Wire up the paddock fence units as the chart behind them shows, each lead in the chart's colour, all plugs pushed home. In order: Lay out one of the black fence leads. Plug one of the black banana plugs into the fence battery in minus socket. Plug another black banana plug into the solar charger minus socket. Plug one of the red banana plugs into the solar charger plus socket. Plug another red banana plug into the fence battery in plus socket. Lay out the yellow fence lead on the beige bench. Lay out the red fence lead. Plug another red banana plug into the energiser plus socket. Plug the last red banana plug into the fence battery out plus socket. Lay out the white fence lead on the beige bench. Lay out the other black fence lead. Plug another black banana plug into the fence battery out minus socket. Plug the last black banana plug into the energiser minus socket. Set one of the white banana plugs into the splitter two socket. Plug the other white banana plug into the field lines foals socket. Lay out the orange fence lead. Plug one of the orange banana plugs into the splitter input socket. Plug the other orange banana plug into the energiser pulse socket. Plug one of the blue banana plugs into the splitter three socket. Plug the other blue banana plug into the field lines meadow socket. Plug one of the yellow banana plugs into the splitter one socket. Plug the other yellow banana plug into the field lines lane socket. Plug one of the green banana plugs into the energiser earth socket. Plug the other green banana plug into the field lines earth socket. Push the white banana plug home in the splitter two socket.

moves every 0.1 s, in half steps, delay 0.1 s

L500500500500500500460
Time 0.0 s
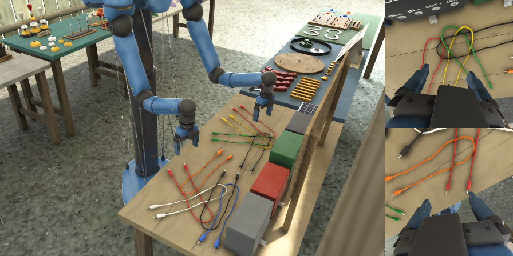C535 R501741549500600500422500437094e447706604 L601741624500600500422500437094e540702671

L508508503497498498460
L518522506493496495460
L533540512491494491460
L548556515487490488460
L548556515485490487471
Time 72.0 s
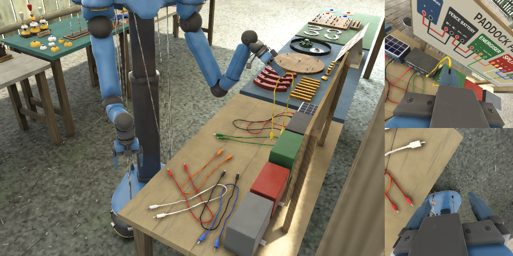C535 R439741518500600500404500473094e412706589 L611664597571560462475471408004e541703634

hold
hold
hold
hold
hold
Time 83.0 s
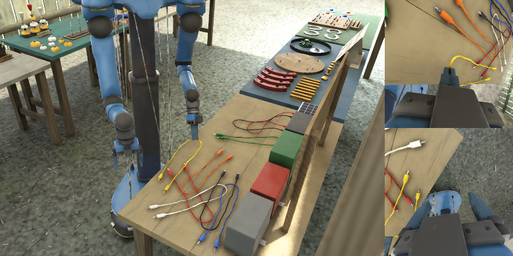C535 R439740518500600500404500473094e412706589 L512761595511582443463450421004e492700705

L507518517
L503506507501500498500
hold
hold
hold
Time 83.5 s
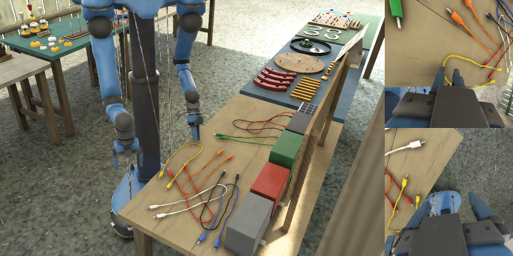C535 R439741518500600500404500473094e412706589 L514764599513582444463451421029e489697708

hold
hold
R507496500488500496460 L500478497506510499500
R517494500476500493460 L498458489514522498500
R526492501463500490460 L500454456518534496500
R532488501455500487500 L503460421519544494500
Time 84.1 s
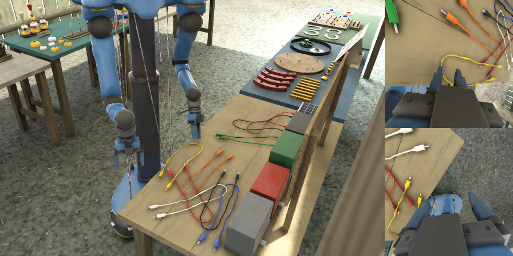C535 R441740518503600491404500473094e411708593 L514759598509584447456456422030e487699705

R530488499459500488460 L507470394519546494500
R523490499470500491460 L509478384519542494500
R513496499483500496470 L509482378519542491500
L509486381517542490500
L509488381515542489500
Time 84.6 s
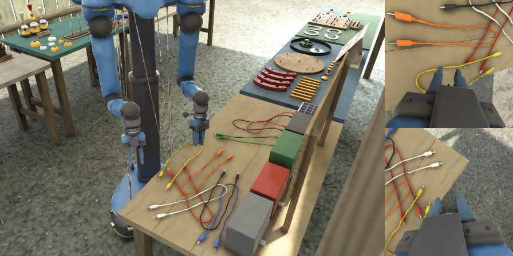C535 R448737518511591461404500473031e407712607 L515752570496592462425472440030e497714668

L509488381514542488500
L512488381512542487500
L512490381510540485500
L512490381510540485500
L512492383509540484500
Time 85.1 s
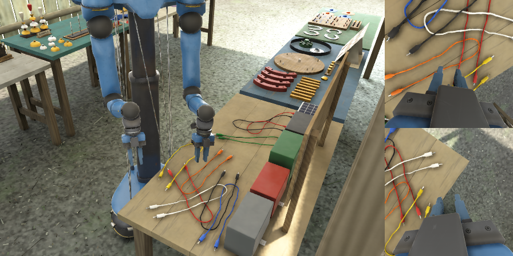C535 R447737518511591461404500473030e407712607 L518749537495597476405489472030e506711628

L512494398505534486500
L509496423503526490500
L506496457500514493500
hold
hold
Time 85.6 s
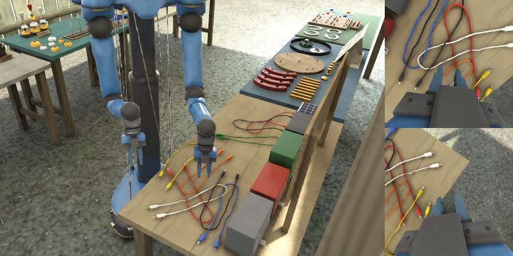C535 R447737518511591461404500473030e407712607 L521748513500599483400500499030e509698602

hold
L500500500500500500500
B503496503
B509489508
B515481514
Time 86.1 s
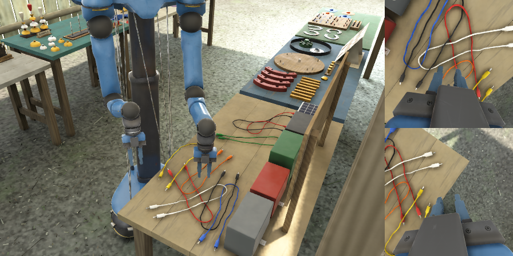C535 R448737518511591461404500473030e407712606 L521748514501598483400500499030e508698602

B520474519
B525468524
B529464527
B532461530
R501500498 B533459531
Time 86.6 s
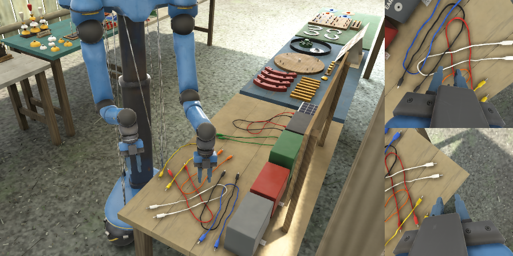C535 R448737503514591462406500465030e400712588 L521748504502598483400500491030e502698592

B533459532
B532460531
B531462529
B528466526
B523471523
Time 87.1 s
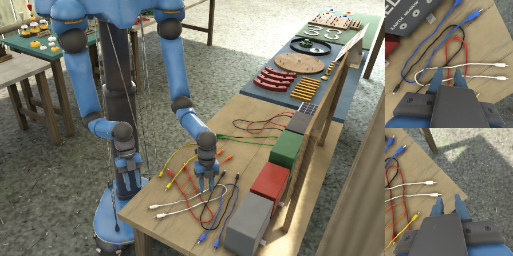C535 R451737478519591464411500454030e392712555 L523748489504598483402500478030e493698573

B518477518
B513484513
B507491507
hold
hold
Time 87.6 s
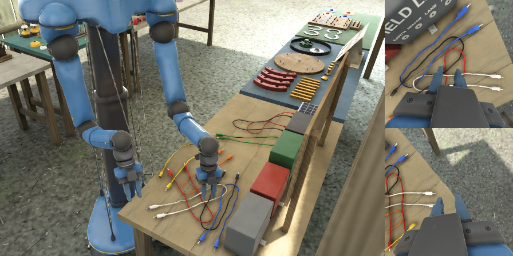C535 R453738468521592465414500449030e391712545 L525748483505599484404500473030e490698567

hold
hold
hold
hold
L503520495500498500492 B500500500
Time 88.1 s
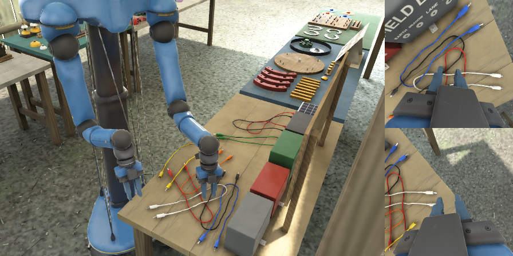C535 R453737470520591465414500449030e391712545 L525748484505598483404500473030e490698567

L509542494500496500500
L513556492500494500500
L513562489500494500500
L510560490
L506552492500498500500
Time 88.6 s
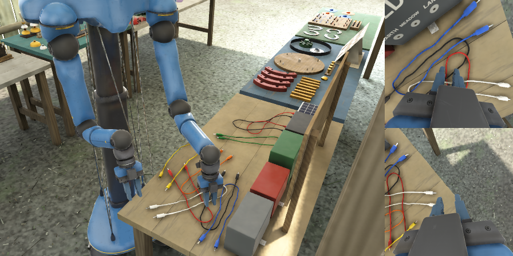C535 R453737470521591465414500449030e391712545 L527759482505599484405500470022e492696564

L502544497
L500532500498498499478
L499518502
hold
hold
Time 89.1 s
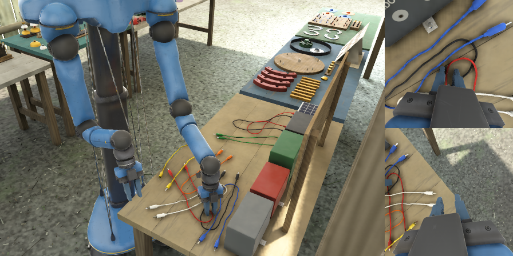C535 R453737469521591465414500449030e391712545 L528770481506598484405501468022e493693562

hold
hold
hold
hold
L502482501498502499500
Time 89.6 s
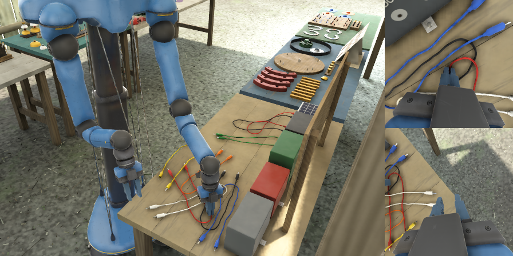C535 R453737469521591465414500449030e391712545 L528770481506598484405500468004e493693562

L502460501497502498500
L500434500492500497500
L500414500489500495500
L500404500487500493500
L498402499485500494500
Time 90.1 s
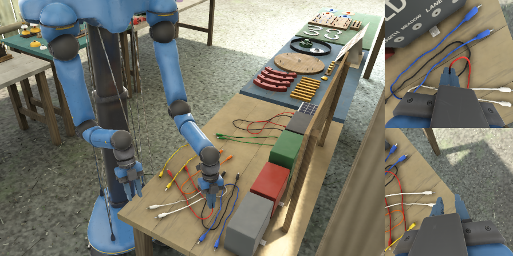C535 R453737469520591465414500449030e391712545 L528757481508597478405501469004e491698567

L498402499485500494500
L500402500483500493500
L500402500483500493500
L498402499484500491500
L500400497484500491500
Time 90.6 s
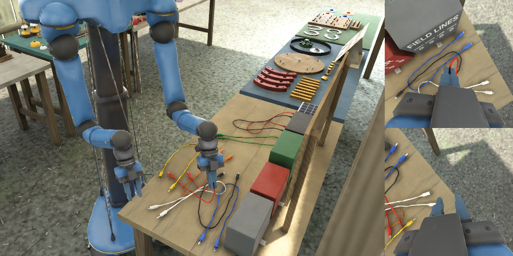C535 R453737469521591465414500449030e391712545 L528730481515592464405503469004e489701572

L500402497483500493500
L500402500483500493500
L500402500483500493500
L500402500483500493500
L500402500483500493500
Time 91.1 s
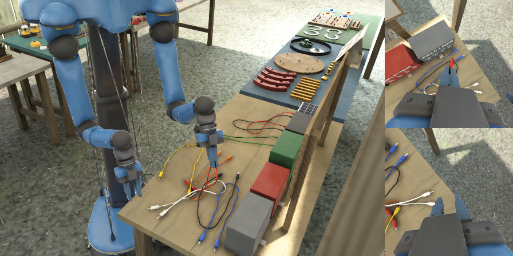C535 R453737469521591465414500449030e391712545 L528700481522583448405505468004e490700569

L498402499483500493500
L498402499483500493500
L497402500483498493500
L493404503483500493500
L480408510483500493500
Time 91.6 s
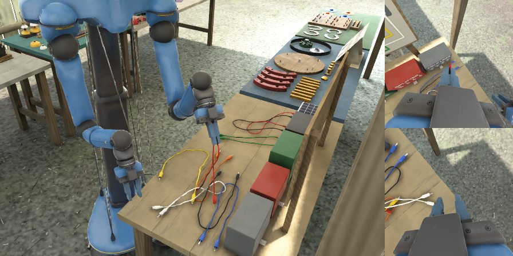C535 R453737469521591465414500449030e391712545 L527673481528571436406506466003e492694563

L465416522481502496500
L446432530480504498500
L430450539478504499500
L423470543480504503500
L423484543481506506500
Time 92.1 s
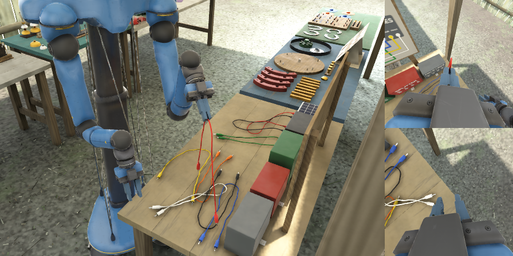C535 R453737469520591465414500449030e391712545 L516655488528559424405503468003e489694562

L437494536485506507500
L457498526491504506500
L477500511
L493500503
hold
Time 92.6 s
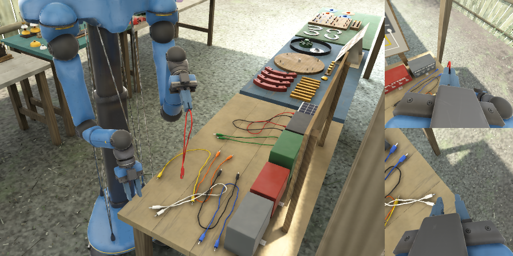C535 R453737470521591465414500449030e391712545 L501653496523551417404496471003e482700567

hold
hold
hold
hold
hold
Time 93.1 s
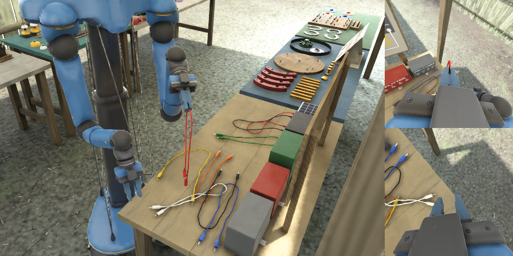C535 R453737469521591465414500449030e391712545 L501653496523551417404496471003e482700567

hold
hold
hold
hold
hold
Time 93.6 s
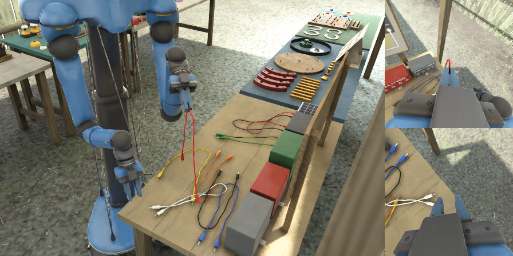C535 R453737469521591465414500449030e391712545 L501653496523551417404496471003e482700567

hold
hold
hold
hold
hold
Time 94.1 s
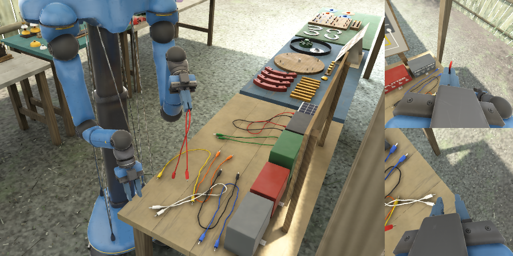C535 R453737469521591465414500449030e391712545 L501653496523551417404496471003e482700567

hold
hold
hold
hold
hold
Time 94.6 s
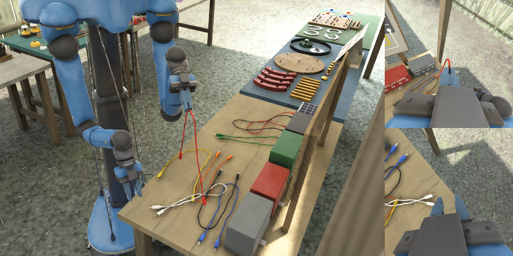C535 R453737469521591465414500449030e391712545 L501653496523551417404496471003e482700567

hold
hold
hold
hold
hold
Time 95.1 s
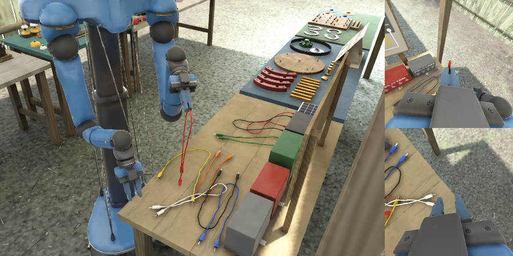C535 R453737469521591465414500449030e391712545 L501653496523551417404496471003e482700567

hold
hold
hold
hold
hold
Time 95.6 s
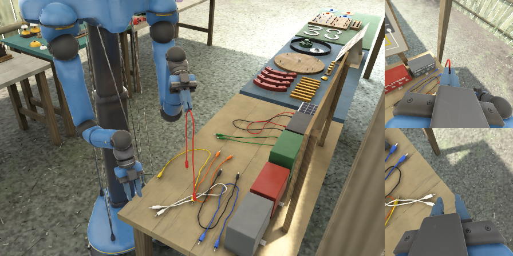C535 R453737469521591465414500449030e391712545 L501653496523551417404496471003e482700567

hold
hold
hold
hold
hold
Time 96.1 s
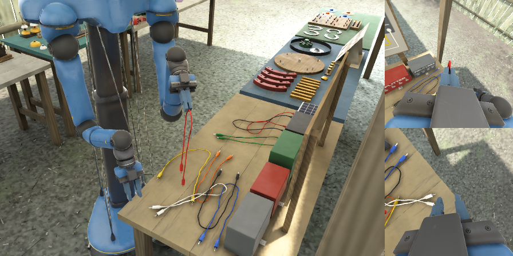C535 R453737469521591465414500449030e391712545 L501653496523551417404496471003e482700567

hold
hold
hold
hold
hold
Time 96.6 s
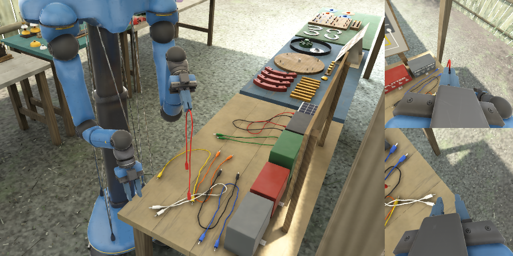C535 R453737469521591465414500449030e391712545 L501653496523551417404496471003e482700567

hold
hold
hold
hold
hold
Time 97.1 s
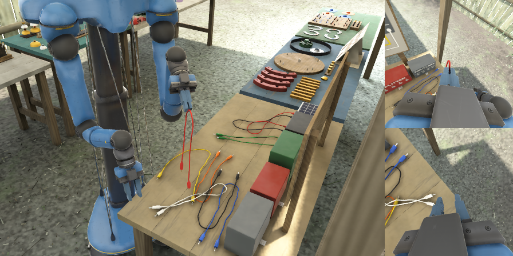C535 R453737469521591465414500449030e391712545 L501653496523551417404496471003e482700567

hold
hold
hold
hold
hold
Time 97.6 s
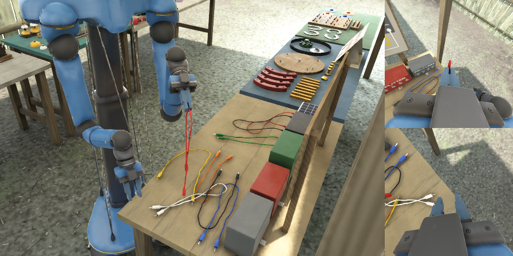C535 R453737469521591465414500449030e391712545 L501653496523551417404496471003e482700567

hold
hold
hold
hold
hold
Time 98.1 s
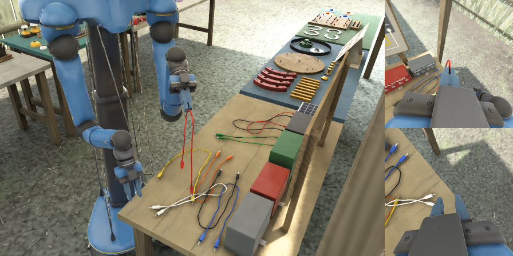C535 R453737469521591465414500449030e391712545 L501653496523551417404496471003e482700567

hold
hold
hold
hold
hold
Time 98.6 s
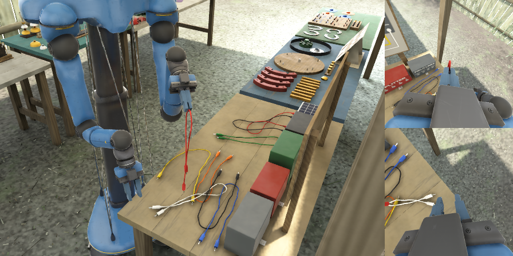C535 R453737469521591465414500449030e391712545 L501653496523551417404496471003e482700567

hold
hold
hold
hold
hold
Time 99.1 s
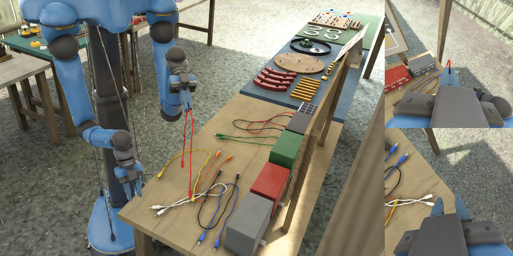C535 R453737469521591465414500449030e391712545 L501653496523551417404496471003e482700567

hold
hold
hold
hold
hold
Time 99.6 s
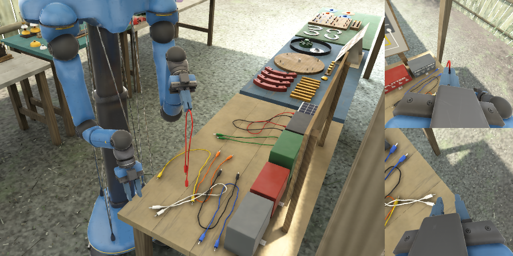C535 R453737469521591465414500449030e391712545 L501653496523551417404496471003e482700567

hold
hold
hold
hold
hold
